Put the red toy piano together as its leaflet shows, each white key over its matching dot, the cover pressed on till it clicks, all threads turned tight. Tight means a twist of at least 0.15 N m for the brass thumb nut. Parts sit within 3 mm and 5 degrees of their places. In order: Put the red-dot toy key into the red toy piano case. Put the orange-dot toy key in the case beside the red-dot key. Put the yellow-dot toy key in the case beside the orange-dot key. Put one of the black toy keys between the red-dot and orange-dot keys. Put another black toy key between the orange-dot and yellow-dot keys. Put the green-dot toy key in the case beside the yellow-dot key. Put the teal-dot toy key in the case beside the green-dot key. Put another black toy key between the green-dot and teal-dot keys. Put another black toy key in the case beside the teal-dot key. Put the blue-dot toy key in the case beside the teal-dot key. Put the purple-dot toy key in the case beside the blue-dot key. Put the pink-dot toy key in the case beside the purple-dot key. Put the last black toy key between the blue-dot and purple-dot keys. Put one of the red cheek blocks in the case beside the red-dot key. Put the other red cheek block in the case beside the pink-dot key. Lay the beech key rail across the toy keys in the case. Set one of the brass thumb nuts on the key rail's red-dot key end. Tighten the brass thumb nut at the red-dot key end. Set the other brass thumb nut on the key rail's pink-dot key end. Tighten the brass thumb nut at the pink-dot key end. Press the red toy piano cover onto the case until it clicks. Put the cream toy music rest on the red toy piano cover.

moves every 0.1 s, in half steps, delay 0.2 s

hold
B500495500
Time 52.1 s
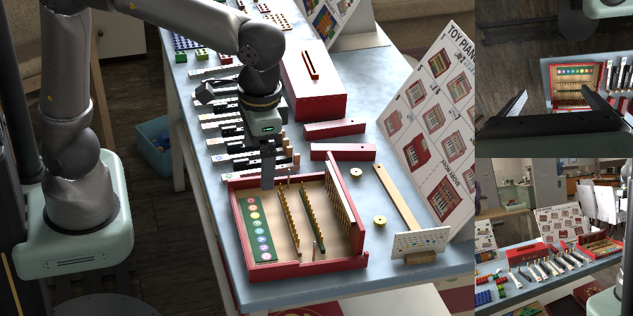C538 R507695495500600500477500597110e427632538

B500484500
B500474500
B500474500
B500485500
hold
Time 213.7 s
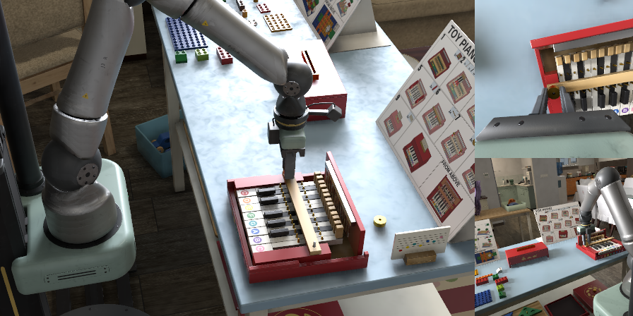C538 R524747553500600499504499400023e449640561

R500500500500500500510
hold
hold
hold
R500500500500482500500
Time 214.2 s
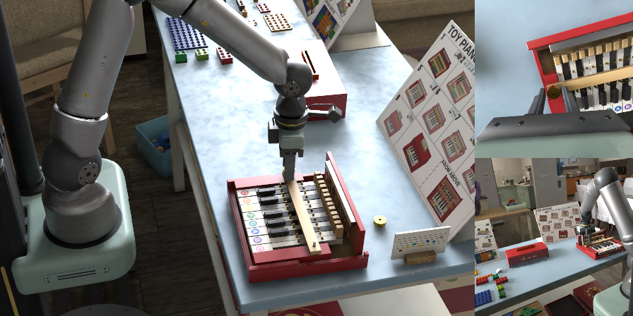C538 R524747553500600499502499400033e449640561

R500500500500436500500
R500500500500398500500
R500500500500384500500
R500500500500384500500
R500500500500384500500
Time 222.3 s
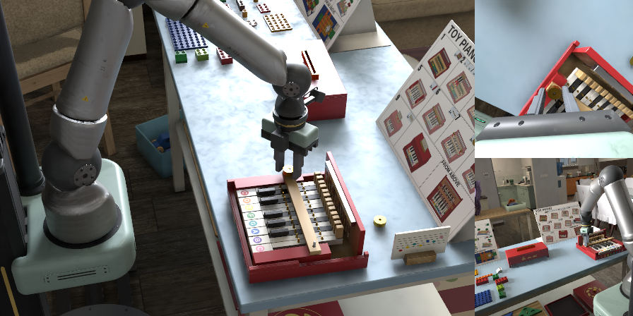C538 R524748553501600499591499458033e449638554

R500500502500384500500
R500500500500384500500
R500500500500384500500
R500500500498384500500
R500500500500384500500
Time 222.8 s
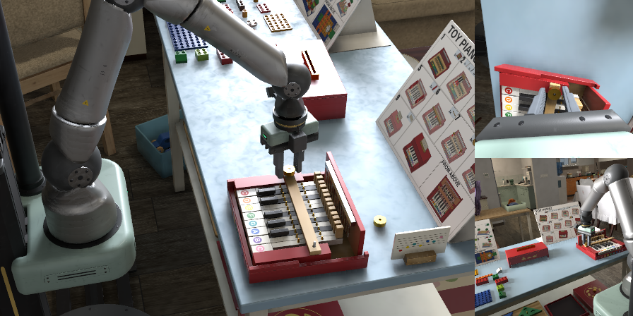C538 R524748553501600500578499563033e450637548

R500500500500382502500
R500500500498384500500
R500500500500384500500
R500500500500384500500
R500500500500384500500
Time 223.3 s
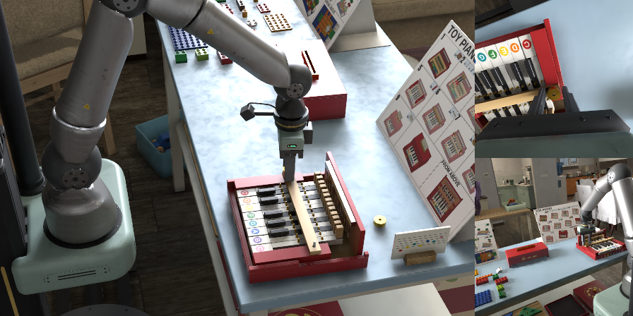C538 R524748553501600500487500599033e450637545

R498500500500384500500
R500500500500384500500
R500500500498384500500
R500500500498384500500
R500500500500384500500
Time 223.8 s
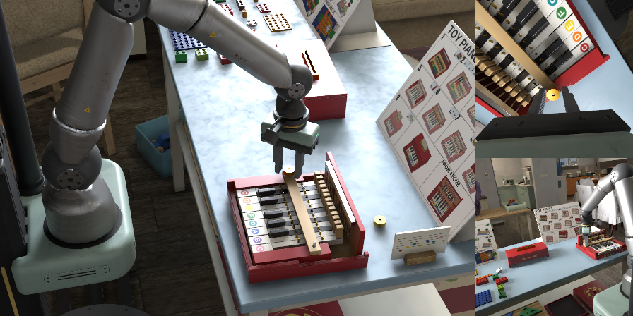C538 R524748553500600501402499521033e451637540

R500500500500384500500
R500500500500384500500
R500500500500384500500
R500500500500384500500
R500502500500386500500
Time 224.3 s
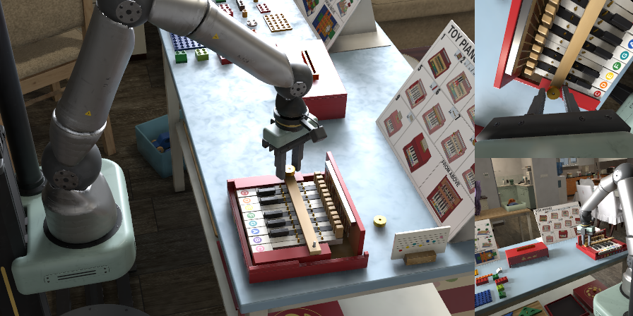C538 R524748553500600499439499421033e452637535

R500500500500424500500
R500500500500472500500
R500500500
hold
R500500500500500500493
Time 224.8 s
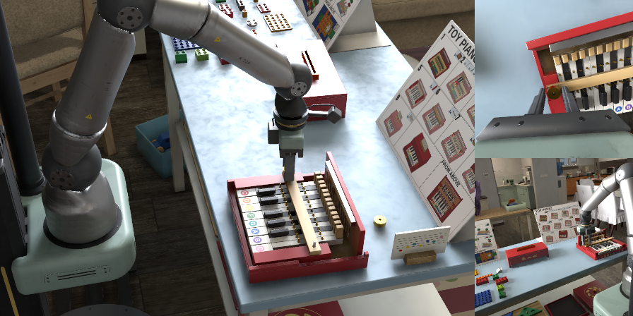C538 R524748553500600499502499400033e453638533

hold
R500500500500500500493
hold
R500500500500504500493
R500500500500542500500
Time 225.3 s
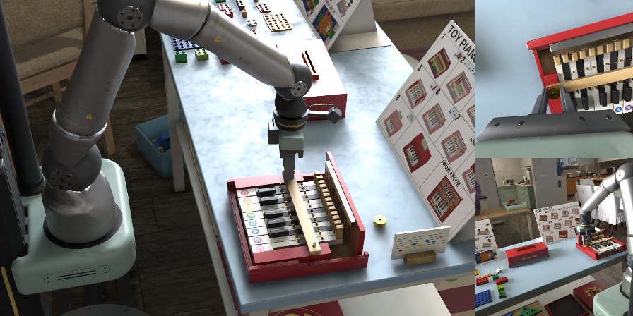C538 R524748553500600499502499400023e453638533

R500500500500588500493
R500500500500610500500
R500500500500614500500
R500500498500616500500
R500500498500618500500
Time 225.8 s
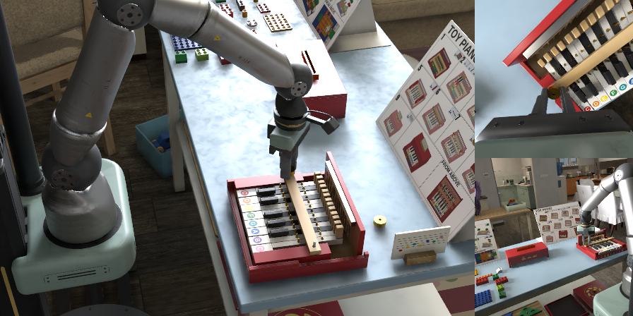C538 R524748553499600499440499420023e452638536

R498500498500616500500
R498500498500616500500
R498500498500616500500
R498500498500616500500
R496500498500616500500e491498522
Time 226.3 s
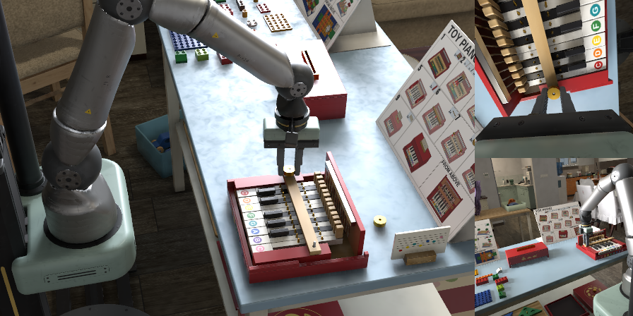C538 R525748553499600500402499520023e452637540

R496500498500618500500
R496500498500616500500
R496498498500616500500
R496498500500616500500
R496498500500616500500
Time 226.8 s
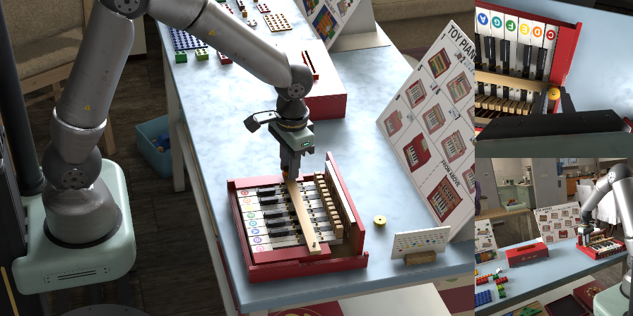C538 R525748553501600501475500597023e450637545

R496498500502616500500
R496498500502616500500
R496498502502616500500
R496498502502616500500
R496498502502616500500
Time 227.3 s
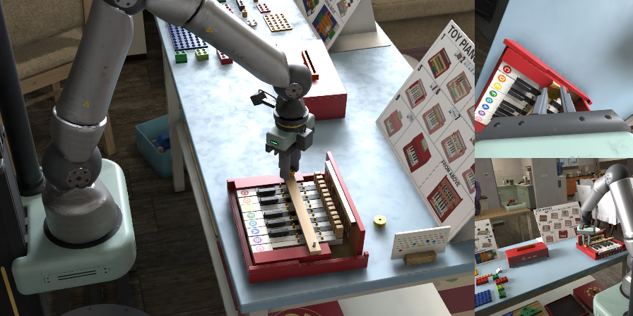C538 R525748553501600500576499564023e450638549

R498498502502616500500
R498498502502616500500
R498498502502616500500
R498498502500616498500
R500498502500618498500
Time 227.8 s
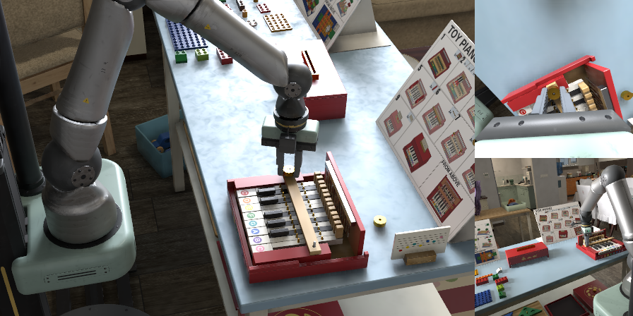C538 R524748553500600499595499469023e449638554

R500498502500616500500
R500498500500612500500e496508538
R500498500500576498500
R500498500500530498500
R500498500500506500500
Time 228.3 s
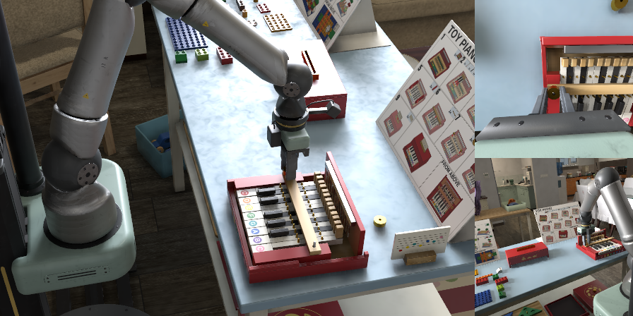C538 R524748553500600499515499401023e449640562

hold
R500498500500500500510
hold
hold
hold
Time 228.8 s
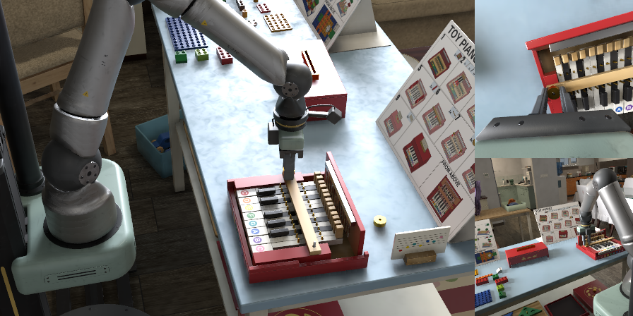C538 R524748553500600499501499400033e449640563

R500500500500496500500
R500500500500464500500
R500500500500424500500
R500500500500404500500
R500500500500398500500
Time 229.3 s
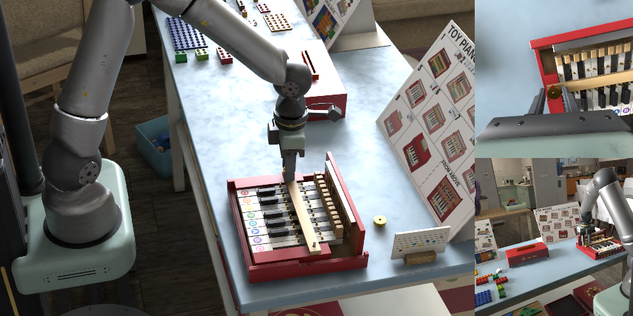C538 R524748553500600499521499402033e449640560

R500500500500398500500
R500500500500398500500
R500500500500398500500
R500500500500402500500
R500500500500434500500
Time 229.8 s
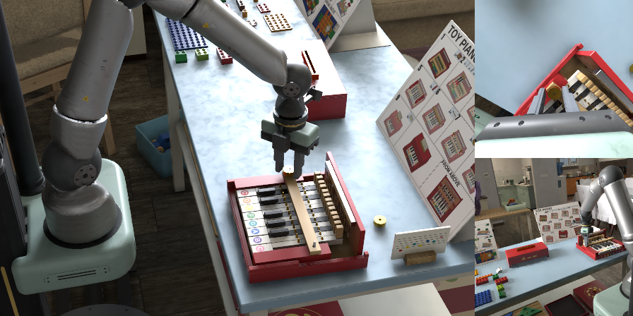C538 R524748553501600500593499463033e449638554

R500500500500476500500
R500500500500496500500
hold
R500500500500500500493
hold
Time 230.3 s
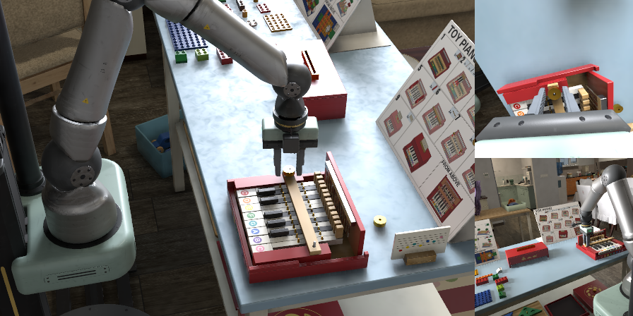C538 R524748553501600500600499502033e449638552

hold
R500500500500502500493
hold
R498500500500500500493
R498500500500502500500
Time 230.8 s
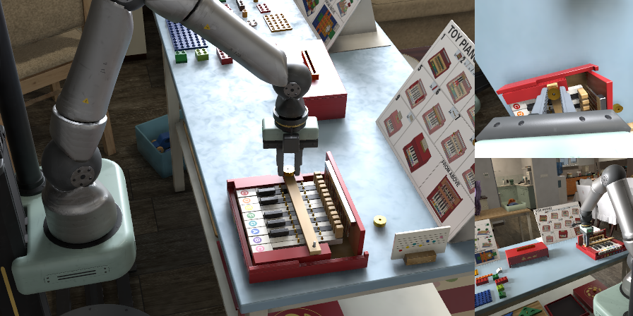C538 R524748553501600500600499502023e449638552

R498500500500534500493
R498500500500572500500
R498500500500592500500
R498500500500598500500
R498500500500598500500
R498500500500598500500
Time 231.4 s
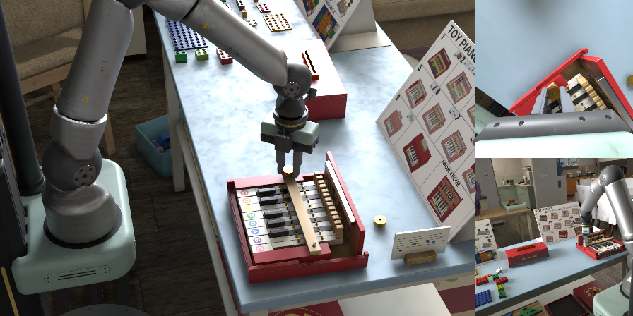C538 R524748553501600499582499442023e449638556

R498500500500600500500e499508530
R500500500500598500500
R500500500500568500500
R500500500
hold
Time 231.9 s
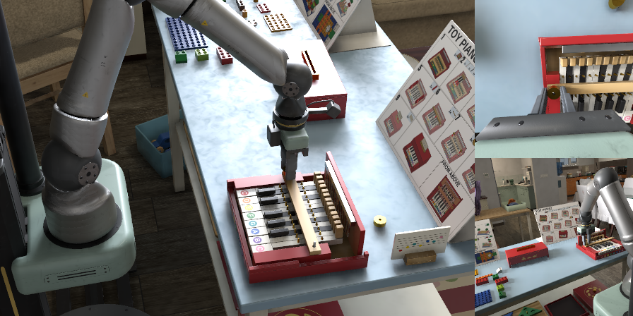C538 R524748553500600499513499401025e449640562

hold
R500500500500500500515
hold
hold
hold
R500494500
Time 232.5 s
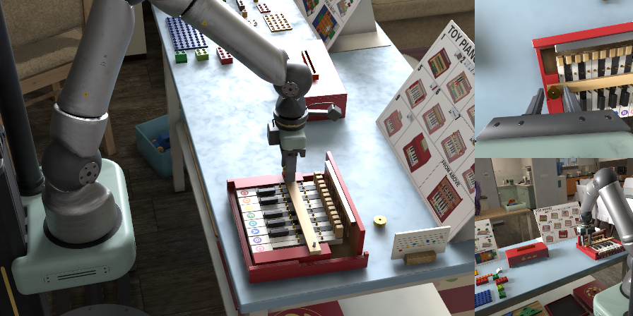C538 R524748553500600499511499401039e449640562

R500476500
R506454496500492500500
R518432491500470500500
R531430483500448500500
R541452478500430500500
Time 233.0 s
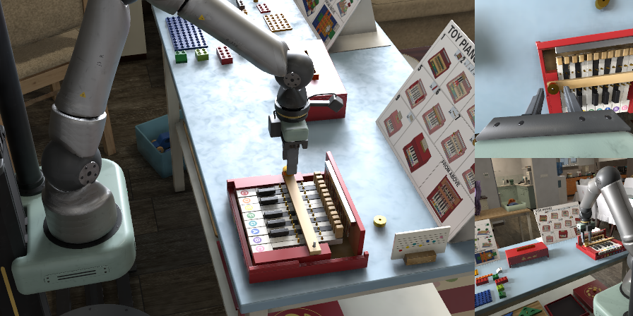C538 R526738552500600499521499402039e446638559

R547478476500420500500
R547494476500418500500
R547500474500418500500
R547504474500418500500
R549506474500418500500
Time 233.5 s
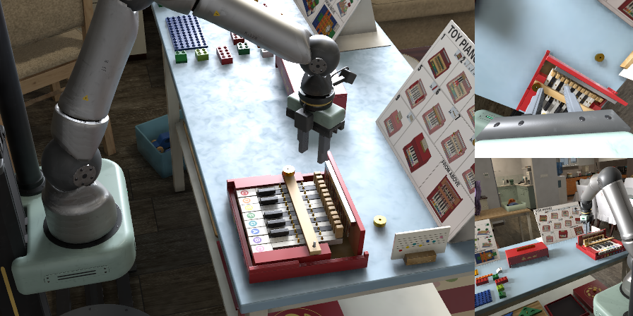C538 R538731546500600499582499442039e454641555

R549506476500418500500
R547506476500418500500
R547506474500418500500
R547506474500418500500
R547506476500418500500
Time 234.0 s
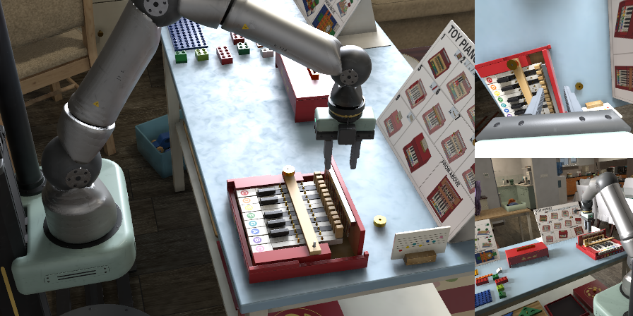C538 R552733538500600500598500518039e467646550

R547508474500418498500
R549514474500418498500
R547524476500418500500
R545542476500420500500
R541560478500430500500
